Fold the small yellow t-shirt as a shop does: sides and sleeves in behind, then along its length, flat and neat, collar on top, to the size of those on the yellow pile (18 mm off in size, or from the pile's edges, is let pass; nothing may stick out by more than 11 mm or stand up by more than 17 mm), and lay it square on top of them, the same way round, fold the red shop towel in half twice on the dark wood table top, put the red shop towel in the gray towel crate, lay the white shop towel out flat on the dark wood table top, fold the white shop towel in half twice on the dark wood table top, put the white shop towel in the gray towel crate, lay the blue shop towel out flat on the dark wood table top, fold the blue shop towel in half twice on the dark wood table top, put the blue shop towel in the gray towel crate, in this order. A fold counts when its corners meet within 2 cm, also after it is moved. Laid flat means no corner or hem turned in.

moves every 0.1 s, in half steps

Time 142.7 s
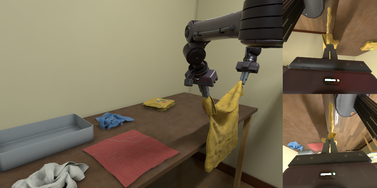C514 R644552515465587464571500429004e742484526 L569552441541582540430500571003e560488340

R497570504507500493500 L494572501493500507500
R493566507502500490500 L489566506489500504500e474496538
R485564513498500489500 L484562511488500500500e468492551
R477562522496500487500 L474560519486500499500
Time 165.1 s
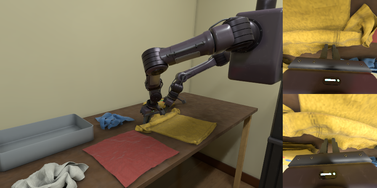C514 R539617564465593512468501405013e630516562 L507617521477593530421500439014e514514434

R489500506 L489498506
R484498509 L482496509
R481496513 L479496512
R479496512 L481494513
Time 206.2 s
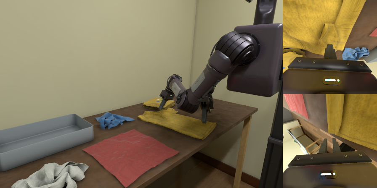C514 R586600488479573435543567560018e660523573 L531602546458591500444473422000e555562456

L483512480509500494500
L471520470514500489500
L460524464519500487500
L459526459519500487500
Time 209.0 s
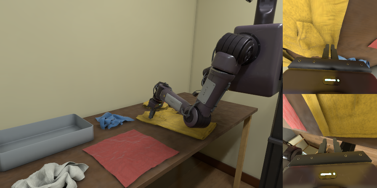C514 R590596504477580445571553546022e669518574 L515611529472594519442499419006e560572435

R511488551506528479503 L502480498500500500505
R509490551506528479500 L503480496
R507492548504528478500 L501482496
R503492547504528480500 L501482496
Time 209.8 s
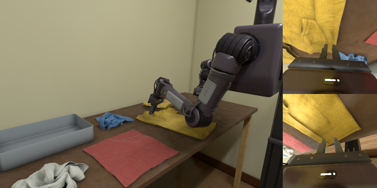C514 R591594525482589459596525510028e672512575 L515604528472594519442499419015e562572436

R493500535500534492500 L503488496502502500500
R491498537499534494500 L503488496
R489498535499534494503 L501488496500502500503
R489500535499536494500 L501490496
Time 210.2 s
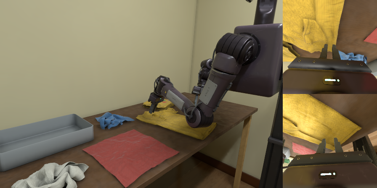C514 R589594533476590464597519484028e675511575 L516601528472594520440500420015e563572437

R489500537499536494504 L501490496502500500504
R487498538499534494500 L503490496502500502500
R487498536499534494500 L503490496500502502505
R487500534499536494500 L501490496500502500500
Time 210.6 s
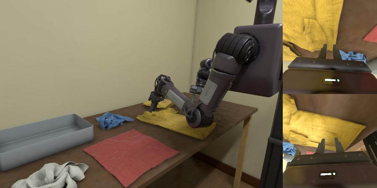C514 R586594542472591470590514458032e677511574 L516599528472594521440499420020e564572437

R487500536499536494500 L501490496
R487500536499536494500 L503490494500502500500
R487500536499534494503 L503490494
R485498536499534494500 L501490496502502500503
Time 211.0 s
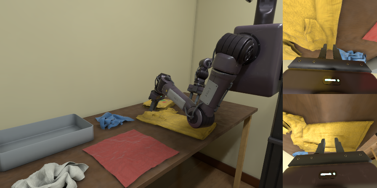C514 R583594551469592477576509436032e677512574 L516597527472594521439500421023e565573437

R483498535499536494500e485494503 L501492496
R483500535499536494500 L501492494
R483498535501534494500 L501492494500502502500
R483500533499534494500 L501492496
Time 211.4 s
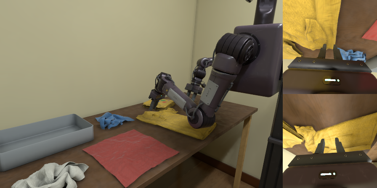C514 R580594559468594485557506418035e674511575 L517596527471593522438499422023e566573437

R481500533499536494500 L501492496
R481500533499536494500 L501492496502502500503
R479500533499536494503 L501494494
R479500533499536494500 L501494494
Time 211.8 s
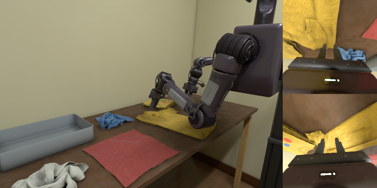C514 R575595567470595492532502405035e669512575 L517595526471593523437500422023e566573437

R480500531499534494500 L501494496500502500504
R477500532499534494500 L501494496
R477500532499536494504 L503494494
R476500530499536494500
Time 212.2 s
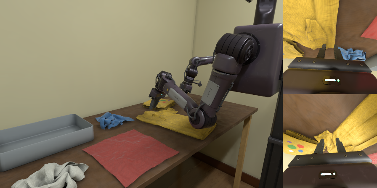C514 R570595575473596499505500400039e662513575 L517594526472593523436500423027e567573437

R476500528501534494500 L501496494502502500500
R474498528501534494500
R475498526499534494500e450496494 L503498494500502500503
R477500522499528496500
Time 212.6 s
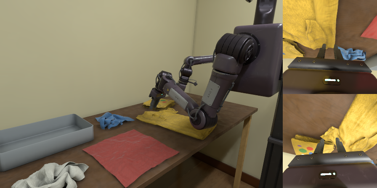C514 R565595580478597504483500402039e653513574 L517593525472593524435500424027e568573436

R485500515501520496500 L501498496
R493500507500510498500
hold
hold
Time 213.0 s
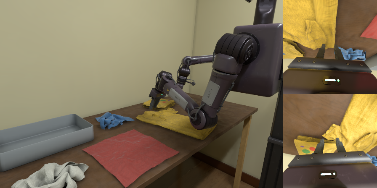C514 R563596583480598505473500404039e649513574 L517593525472593524435500424030e568573436

hold
hold
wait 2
Le499496516
Le499496524
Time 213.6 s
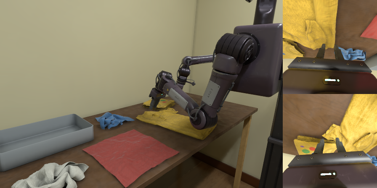C514 R563596583480598505474500404039e649513574 L517593525472593524435500424030e568573437

Le499494526
Le497494526
Le497492528
Le496492530
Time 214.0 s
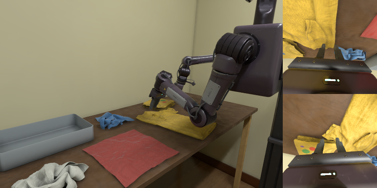C514 R563596583480598505474500403039e649513574 L517593525472593524435500424030e569572442

Le498492530
Le498490532
Le499488535
Le498488530
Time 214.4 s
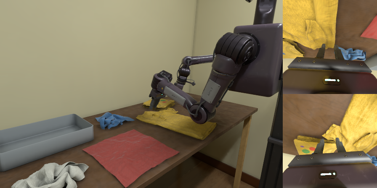C514 R563596583480598505474500403039e649513574 L517593525472593524435500424030e570570449

hold
hold
hold
L500496498502500502500
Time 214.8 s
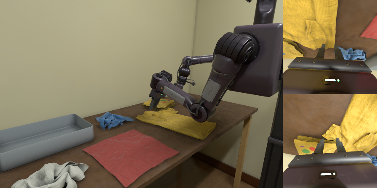C514 R563596583480598505474500403039e649513574 L517593525472593524435500424030e571569451

L497490504503502505500
L495476513505506507500
L493460525508510510500
L491446535512514512500
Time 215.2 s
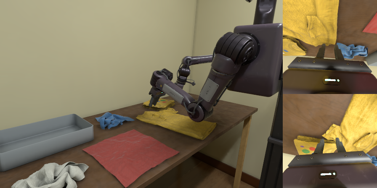C514 R563596583480598505474500403039e649513574 L516589529468590529432499427030e567569450

L492434543513518517500
L498424551514524521500
L506420552514528523500
L515420550513532525500
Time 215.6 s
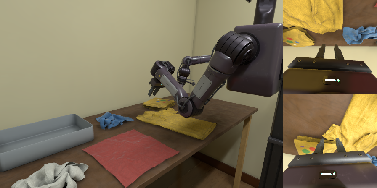C514 R563596583480598505474500403039e649513574 L515573540461581543421495439030e555565450

L524424545512536525500
L532436537510540524500e412452479
L538450526504542523500e401440473
L539472510498542522500e404430467
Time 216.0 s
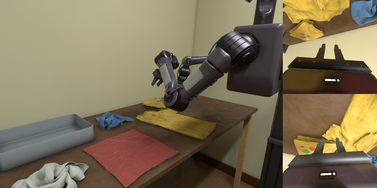C514 R563596583480598505474500404039e649513574 L522560549462571559409482463030e537555447

L538494495492540519500e415428463
L531514477487538516500e423426457
L521532457481536513500e432422450
L510548439476532508500e441420446
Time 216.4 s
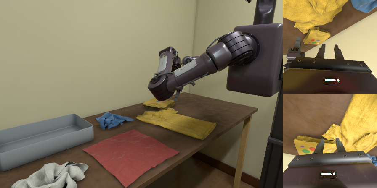C514 R563596583480598505474500403039e649513574 L528563545470572562406467493030e520539437

L501558421471526503500e450420443
L492562407470520498500e461424439
L487560398469514492500e471430439
L487558389470510488500e481436439
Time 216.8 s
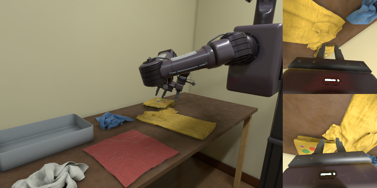C514 R563596583480598505474500403039e649513574 L527576526480585549406469515030e512523424

L489552388472506486500e489444441
L493544391474502485500e495450444
L497536398477498483500e498458447
L502530407479496482500e502466456
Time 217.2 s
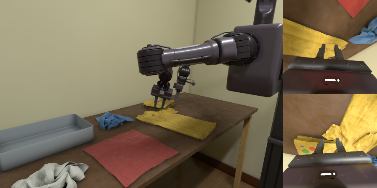C514 R563596583480598506474500403039e649513574 L525586502491594532404483521030e510511410

R502498498 L507522420483496482500e505472464
L509516434487496485500e504480466
L510512449490496488500e505486476
L511508463494498491500e503488484
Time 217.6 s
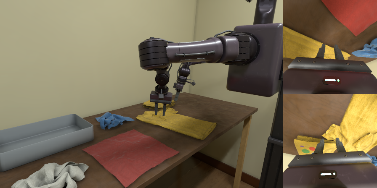C514 R563596582480598506474500403039e649513574 L526591487501598522402497519030e511506401

L508504479497498493500
L504500491
L503498496498500500500
hold
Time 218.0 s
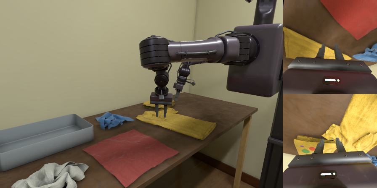C514 R563596582480598506474500403039e649513574 L527591485504598521402500518030e512505400

hold
L500498500
L502498500
L513498505500506500500
L527500509500514500500
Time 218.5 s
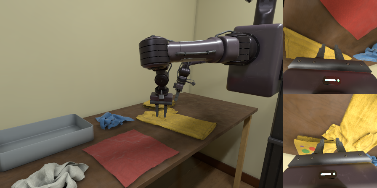C514 R563596582480598506474500403039e649513574 L528591485505598520402500520030e512506401

L544500515500522500500
L559498520500530500500
L567498523502534500500
L567500523502536500500
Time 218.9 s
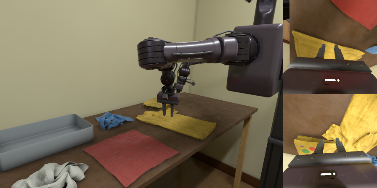C514 R563596582480598506474500404039e649513574 L539591489509598519408500540030e510507408

L565502523500536500500
L565502523500534500500
L563502522500534500500
L561502522500536500500e500500565
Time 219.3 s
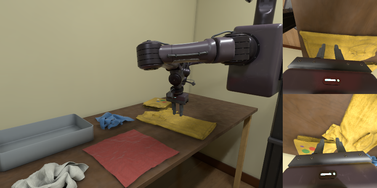C514 R563596583480598506474500403039e649513574 L553592495513598516422500563030e509509420

L561502522500536500500
L561502524500534500500
L559504522500534500500
L557502523500534500500
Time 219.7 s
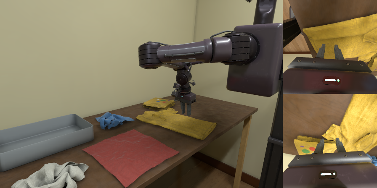C514 R563596583480598506474500403039e649513574 L566593500517598512442500582030e510509435

L557502523500534500500
R502498498500502500500 L556504525502534500500
R502498498500504500500 L555504523502536500500
R500500500502506502500 L553504522500536500500
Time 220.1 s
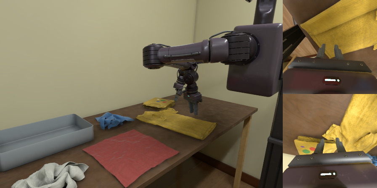C514 R563596583480598506472500404039e649513574 L578594506519598507466500594030e514511449

R498502502503510505500 L552506524500534500500e528494565
R497502504503512505500 L552508524500534500500e533496563
R497504506501512504500 L550508524500534500500
R497508506501512504497 L550510524500534500500
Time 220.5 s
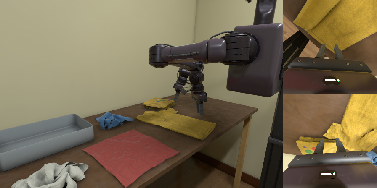C514 R562597584477597509465500406039e650514574 L589596511520598502492500600030e521510463

R497512507503514505500 L549514522500534500500
R494512509503514505500 L548514524502534500500
R492512511503512505500 L546514523502536498500
R492514511503512505500 L546516523500536500500
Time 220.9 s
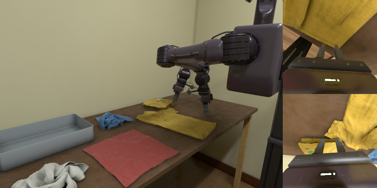C514 R561600587475596513456501410036e650516573 L600599517520598496519500598030e531511475

R494516511503512505500 L544518523500534500500
R491516513503512505497 L546518525500534500500
R491516515503514505500 L544518525502534500500
R491518513501512506500 L542518524502534500500
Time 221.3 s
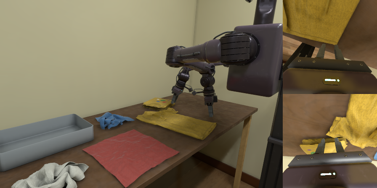C514 R559604590473595518447501415033e649519572 L610603523518598491544500590030e544512485

R492516509501510504500 L535516521500528498500
R495510507502508502500 L526512513500520500500
R495504503 L513506507502512500500
hold
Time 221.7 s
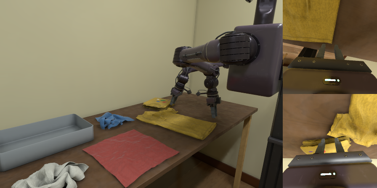C514 R558607592472594520442500419033e648521572 L616606527516598488558500581030e552512490

hold
hold
hold
hold
hold
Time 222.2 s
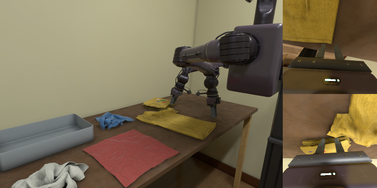C514 R558607592472594519442500418033e649521572 L616606527517598488558500581030e552512490

R503496496 L501498496
hold
hold
hold
R498506498 L498506498
